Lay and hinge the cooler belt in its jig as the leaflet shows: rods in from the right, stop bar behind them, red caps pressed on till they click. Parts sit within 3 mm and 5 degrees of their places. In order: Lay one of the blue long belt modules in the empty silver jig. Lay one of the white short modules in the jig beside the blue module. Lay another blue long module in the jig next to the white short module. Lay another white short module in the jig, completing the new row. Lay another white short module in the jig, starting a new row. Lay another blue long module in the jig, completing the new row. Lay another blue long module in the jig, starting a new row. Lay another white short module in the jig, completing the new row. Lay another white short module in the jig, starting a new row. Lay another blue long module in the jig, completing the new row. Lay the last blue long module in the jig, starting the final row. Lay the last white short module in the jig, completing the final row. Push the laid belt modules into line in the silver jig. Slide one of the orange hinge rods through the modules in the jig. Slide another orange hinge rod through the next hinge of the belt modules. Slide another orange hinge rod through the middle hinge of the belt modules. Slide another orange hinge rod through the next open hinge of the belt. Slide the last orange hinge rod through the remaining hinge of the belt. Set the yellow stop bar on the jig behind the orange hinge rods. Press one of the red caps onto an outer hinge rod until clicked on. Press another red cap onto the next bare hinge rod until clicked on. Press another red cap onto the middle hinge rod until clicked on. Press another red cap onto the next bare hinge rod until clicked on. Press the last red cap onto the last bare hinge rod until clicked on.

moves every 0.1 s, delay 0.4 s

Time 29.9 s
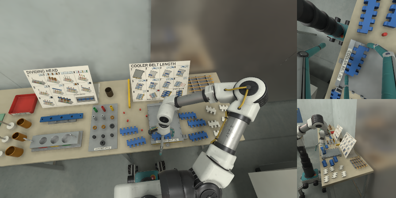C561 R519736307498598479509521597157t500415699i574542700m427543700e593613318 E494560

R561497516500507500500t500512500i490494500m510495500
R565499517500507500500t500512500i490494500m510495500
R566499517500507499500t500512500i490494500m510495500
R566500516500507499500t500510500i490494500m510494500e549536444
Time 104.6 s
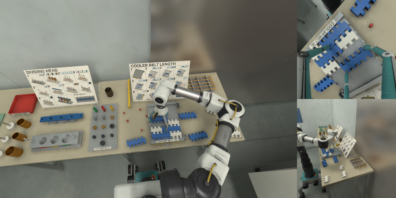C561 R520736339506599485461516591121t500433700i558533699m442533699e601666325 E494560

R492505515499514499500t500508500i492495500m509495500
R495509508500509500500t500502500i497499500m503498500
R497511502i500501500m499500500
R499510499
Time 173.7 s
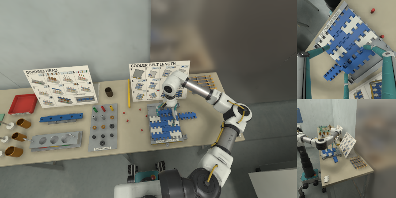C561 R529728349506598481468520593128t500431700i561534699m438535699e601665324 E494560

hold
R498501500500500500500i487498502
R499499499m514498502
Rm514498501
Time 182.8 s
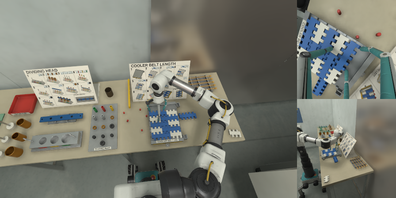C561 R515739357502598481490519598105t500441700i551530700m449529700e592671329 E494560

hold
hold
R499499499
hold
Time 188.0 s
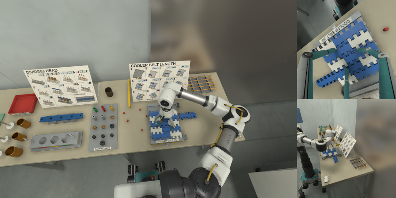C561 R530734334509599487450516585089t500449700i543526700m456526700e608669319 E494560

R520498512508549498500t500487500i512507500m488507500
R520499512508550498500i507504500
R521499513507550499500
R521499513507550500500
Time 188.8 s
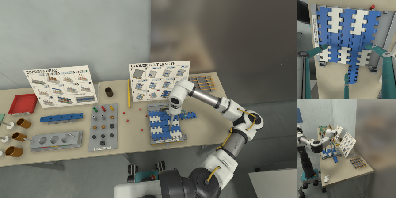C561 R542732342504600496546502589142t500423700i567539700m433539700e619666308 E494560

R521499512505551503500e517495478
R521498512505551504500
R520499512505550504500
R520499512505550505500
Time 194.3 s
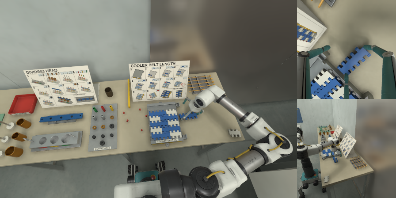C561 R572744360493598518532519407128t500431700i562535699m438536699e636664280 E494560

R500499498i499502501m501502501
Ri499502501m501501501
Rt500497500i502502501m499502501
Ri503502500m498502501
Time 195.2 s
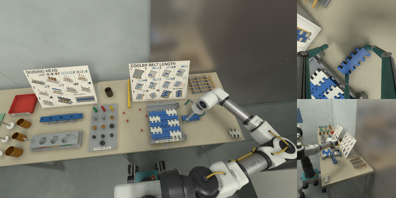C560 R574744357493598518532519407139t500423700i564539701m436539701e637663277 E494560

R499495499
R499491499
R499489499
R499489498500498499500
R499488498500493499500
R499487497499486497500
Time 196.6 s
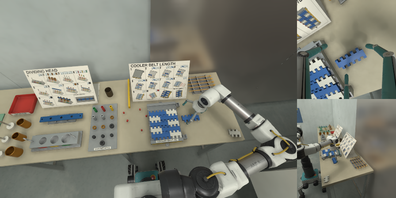C560 R574737355494599512569513428152t500417700i571541700m429541700e636662279 E494560

R498495491496452497500e498498505
R499495491496452498500e498497505
R499495490496452499500
R499494491496451500500
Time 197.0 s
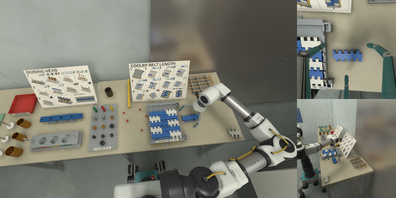C560 R574736351495600506597506475155t500416700i573542699m427542700e636663281 E494560

R498494491495451501500
R499494490495451502500
R499495490495452502500
R499495490495452503500
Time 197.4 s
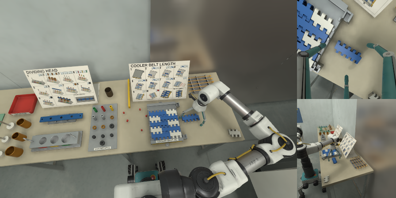C560 R575735348496600499596504529155t500416700i573542699m427542700e635662282 E494560

R499496490495453504500
R499497491495455505500
R499501493496462505500
R499504494497470504500
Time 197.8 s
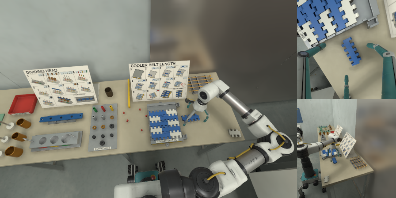C561 R575733344497600491565509575155t500416700i573542699m427542700e634662284 E494560

R498506496498481502500
R499507497499489501500
hold
hold
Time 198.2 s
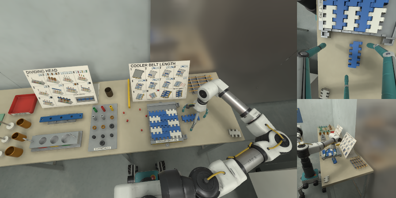C560 R575733342498599485521515596155t500416700i573542699m427542700e634663285 E494560

hold
hold
R499505498
R499510497500499500500
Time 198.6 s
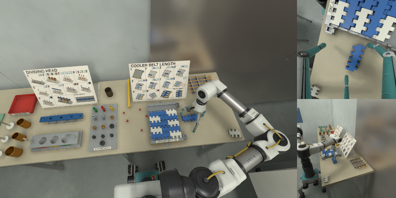C561 R575735341498599483508517598155t500416700i573542699m427542700e634664286 E494560

R500517496500498500500
R500520496
R500518497
R499514498500499500500
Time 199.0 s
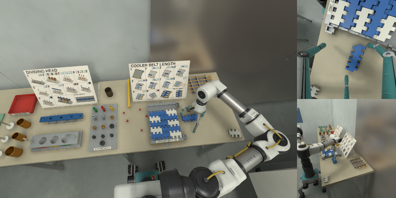C560 R575737341498599483508517598155t500416700i573542699m427542700e634664286 E494560

R499507499
R499503499
hold
Rt500502500i498499500m502499500
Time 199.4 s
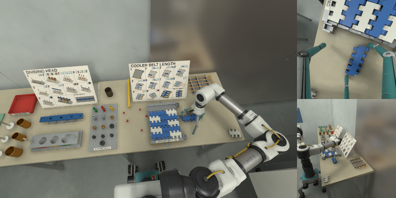C560 R575743340499598483506517598155t500416700i573542699m427542700e634666285 E494560

Rt500504500i496497500m504498500
Ri496497500m504498500
Rt500504500i496498500m504498500
Rt500504500i497499500m503498500
Rt500502500i494497501m505497501
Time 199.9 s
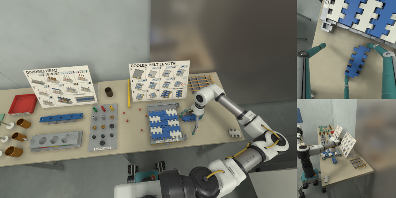C560 R575744340499598483505517598153t500417700i571541700m429541700e634666285 E494560

Rt500505501i490495502m509495502
Ri490495502
Rm509496502
hold
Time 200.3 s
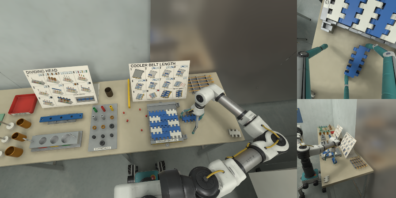C561 R575744340499598483505517598144t500423700i568539699m431539699e634666285 E494560

Rm509498501
hold
hold
R499495499
R498491500
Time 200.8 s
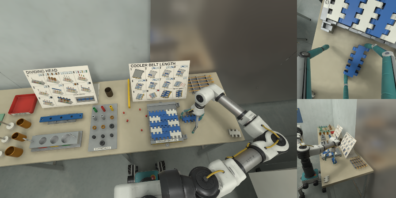C561 R575744340499598483506517598138t500427701i567536700m432536700e634666285 E494560

R494482501
R488474504e497493508
R478467508
R468463512500501499500
R457467517
R449473520500501500500
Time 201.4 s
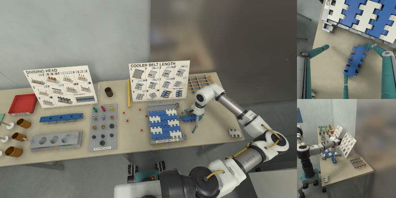C560 R574741340499598483506517598138t500427701i568536700m432536700e633665286 E494560

R443483523501501500500
R440492524501502500500
R440501524
R442507523
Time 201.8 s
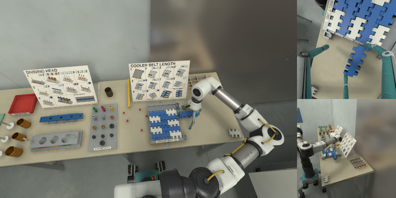C560 R564730345499599483507517598138t500427701i568536700m432536700e627664298 E494560

R451512519
R462514514501501501500
R477513508
R488510503
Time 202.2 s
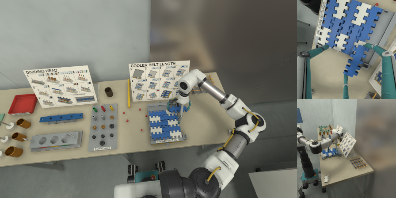C561 R545728353499599483508517598138t500427701i568536700m432536700e614667313 E494560

hold
R498502499
hold
hold
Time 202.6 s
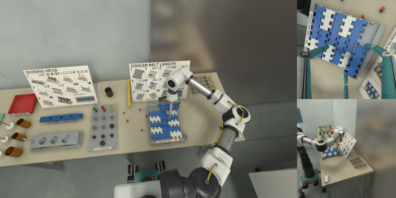C561 R533733358498599483509517598138t500427701i568536700m432536700e607670319 E494560

R499499499
hold
hold
R500500499501500500500
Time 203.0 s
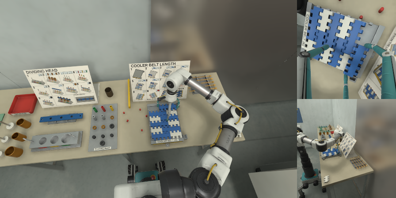C561 R533734358498599484509517598138t500427701i568536700m432536700e607670319 E494560

R500500499502500500500
R500501499
R500501499
R499501499
R499502499
hold
R498501498
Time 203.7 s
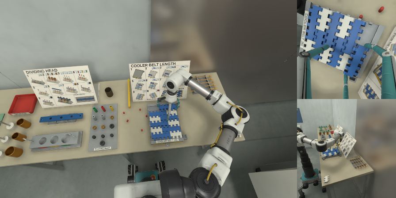C561 R533735358498599485509515598138t500427701i568536700m432536700e607670319 E494560

R498501498
R498501498
R498502499
R499503499
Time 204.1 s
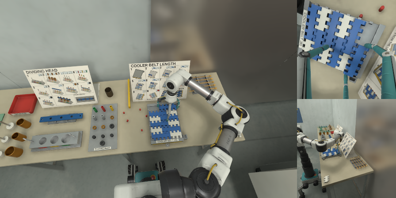C561 R533736358498599485509515598138t500427701i568536700m432536700e607671318 E494560

R499505499
R500505499
R500504499
R500503499
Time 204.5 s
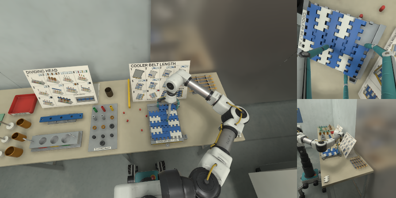C561 R533736358498599485509515598138t500427701i567536700m432536700e607671319 E494560

R499501498t500498500i494500501m506500501
R499500497t500494499i500503500m500503500
R499499496t500491499i503505500m497505500
R499499496t500494499
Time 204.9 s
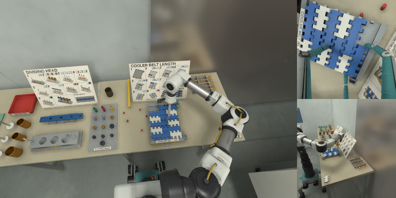C561 R533739358498599485509515598138t500427701i568536700m432536700e607672318 E494560

Rt500494499i506505499m495505499
R499498498i504503499
Ri502501500m498502500
hold
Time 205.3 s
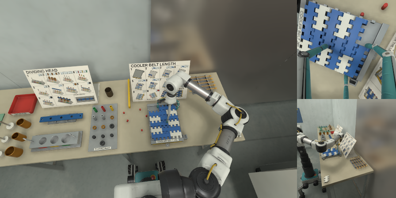C561 R533739358498599485509515598148t500419700i570540700m430540700e608672318 E494560

hold
Rm500499500
hold
hold
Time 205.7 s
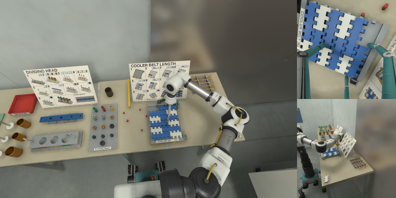C561 R533739357498599485509515598157t500415699i573542700m426542700e608672318 E494560

R499495499
R499491499
R499489499
R500489498
R505488497501504499500
R512486495502509499500t500504501i498499500m502499500
R526486491504519498500t500509501i493496500m507496500
R539489486506528498500t500512500i490494500m510495500e539488464
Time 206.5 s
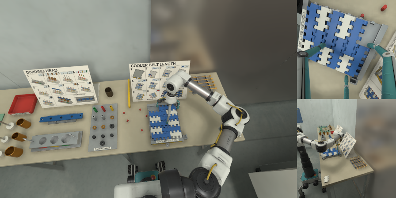C561 R533737357498599485509515598157t500415699i573542700m426542700e608671318 E494560

R551493483507537497500t500511500i490494500m510495500
R559495480508543498500t500510500i490494500m510495500
R563497479508546499500t500511500i490494500m510494500
R564497479508547501500t500511500i490494500m510494500
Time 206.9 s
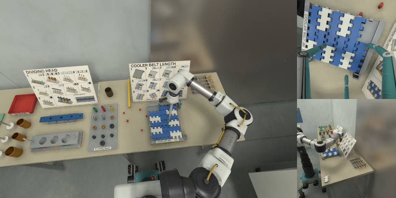C561 R538733356497599488522512597145t500422700i569540700m431540700e615669312 E494560

R564498478508547502500t500511500i490494500m510494500
R564498479508547503500t500502500i496498500m504498500
R564498479508547505500t500507500i490495500m509494500
R564498479508547506500t500502500i498499500m502498500
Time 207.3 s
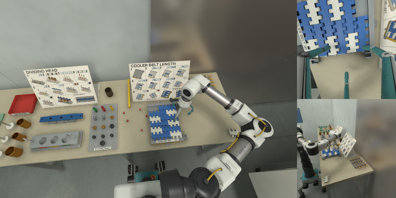C561 R557732351496600499565503576116t500436700i556532700m444533700e631664292 E494560

R564498479508547508500t500505500i495497500m505497500
R564498479507547509500t500499500i503501500m498501500
R564498479507546510500i502501500e503473421
R564498479507546512500e497477426
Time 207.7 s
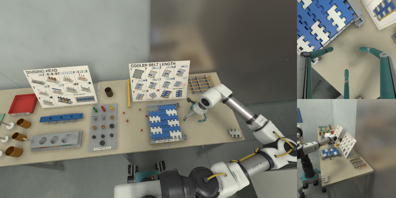C560 R579731345495599511595501531095t500445700i546527700m454527700e641657266 E494560

R565498479508546513500e493482428
R565498479507546514500
R565498479507545516500
R564499479507544517500
